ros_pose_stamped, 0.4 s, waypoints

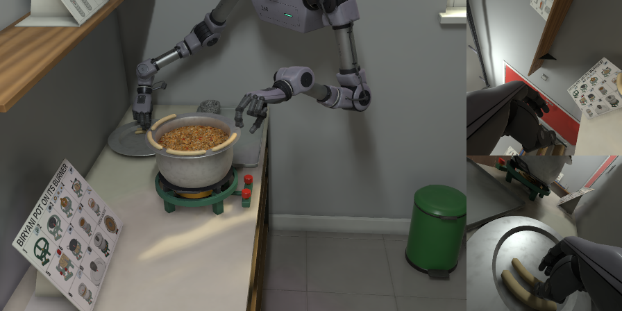R 375 -505 42, 0 0 -100, 71 71 0, 21, tips 15 29 125, 22 65 125, 5 65 125, -11 40 66, -27 38 60. L 496 322 400, 64 17 -75, -76 20 -61, 34, tips 15 -23 124, 23 -71 126, 5 -72 126, -11 -40 66, -27 -38 59. Base. Camera 1375 1400 1122, -52 -68 -51, -78 62 -4
right_pose: {position: {x: 0.3747, y: -0.5047, z: 0.0416}, orientation: {x: -0.383, y: -0.924, z: 0.002, w: 0.001}}
right_gripper: {position: 0.0210}
right_thumb: {thumb_x: 0.0152, thumb_y: 0.0289, thumb_z: 0.1247}
right_index: {index_x: 0.0221, index_y: 0.0653, index_z: 0.1253}
right_middle: {middle_x: 0.0050, middle_y: 0.0645, middle_z: 0.1251}
right_ring: {ring_x: -0.0113, ring_y: 0.0401, ring_z: 0.0661}
right_little: {little_x: -0.0270, little_y: 0.0376, little_z: 0.0597}
left_pose: {position: {x: 0.4964, y: 0.3220, z: 0.4003}, orientation: {x: -0.613, y: 0.706, z: -0.158, w: 0.318}}
left_gripper: {position: 0.0336}
left_thumb: {thumb_x: 0.0153, thumb_y: -0.0226, thumb_z: 0.1244}
left_index: {index_x: 0.0226, index_y: -0.0710, index_z: 0.1257}
left_middle: {middle_x: 0.0050, middle_y: -0.0715, middle_z: 0.1257}
left_ring: {ring_x: -0.0113, ring_y: -0.0405, ring_z: 0.0656}
left_little: {little_x: -0.0271, little_y: -0.0377, little_z: 0.0591}
base: {forward: 0.0000, left: 0.0000, turn_left: 0.000}

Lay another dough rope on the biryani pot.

right_pose: {position: {x: 0.3703, y: -0.5004, z: 0.0200}, orientation: {x: -0.380, y: -0.925, z: 0.001, w: -0.004}}
right_gripper: {position: 0.0103}
right_thumb: {thumb_x: 0.0153, thumb_y: 0.0341, thumb_z: 0.1247}
right_index: {index_x: 0.0220, index_y: 0.0593, index_z: 0.1254}
right_middle: {middle_x: 0.0050, middle_y: 0.0595, middle_z: 0.1251}
right_ring: {ring_x: -0.0113, ring_y: 0.0401, ring_z: 0.0664}
right_little: {little_x: -0.0270, little_y: 0.0376, little_z: 0.0600}
left_pose: {position: {x: 0.4968, y: 0.3218, z: 0.4005}, orientation: {x: -0.613, y: 0.706, z: -0.158, w: 0.318}}
left_gripper: {position: 0.0340}
left_thumb: {thumb_x: 0.0152, thumb_y: -0.0227, thumb_z: 0.1244}
left_index: {index_x: 0.0226, index_y: -0.0715, index_z: 0.1257}
left_middle: {middle_x: 0.0050, middle_y: -0.0714, middle_z: 0.1257}
left_ring: {ring_x: -0.0114, ring_y: -0.0405, ring_z: 0.0657}
left_little: {little_x: -0.0272, little_y: -0.0379, little_z: 0.0587}
